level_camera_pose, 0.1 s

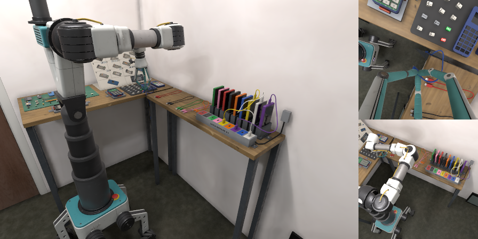R -221 441 1263, 6 99 9, 85 -10 51, 1, tips 0 -8 199, 4 3 199, -6 3 200. Base. Camera 1358, 0 47 88, 100 0 0
R445610566506599509585490551001t500500500i500500500m500500500 B500500500

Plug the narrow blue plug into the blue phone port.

R445610566506599509585490551000t500505498i493495497m509495496
